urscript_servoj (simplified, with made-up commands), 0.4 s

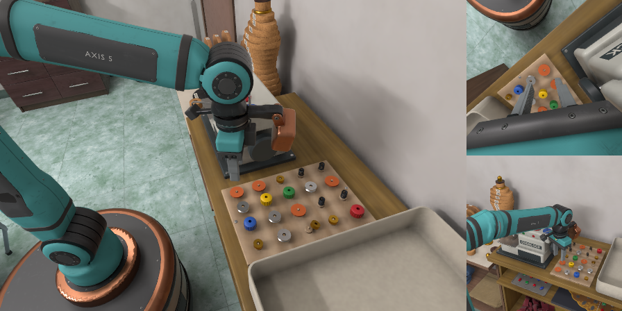R joints 30 -9 116 0 73 8, 489 -244 97, -1 0 -100, 62 79 0, 43. Camera 300 -634 530, 32 67 -67, 87 -49 -8
servoj([0.5160, -0.1505, 2.0276, -0.0021, 1.2679, 0.1474])
rq_move(155)

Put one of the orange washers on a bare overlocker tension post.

servoj([0.5110, -0.1419, 2.0983, -0.0026, 1.1875, 0.2330])
